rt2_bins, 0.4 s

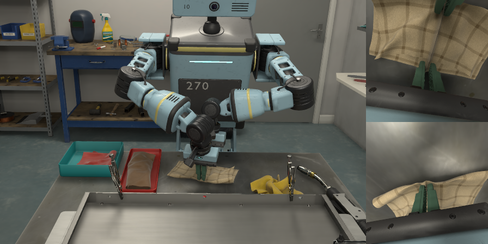R 489 -32 16, -25 5 -97, -21 -98 1, 5. L 382 -6 15, 12 -3 -99, -22 -97 0, 10. Base. Camera 1623 -62 659, -93 -3 -36, -4 100 1

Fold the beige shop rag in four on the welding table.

0 128 128 128 128 128 128 240 128 129 128 128 128 128 243 128 128 128
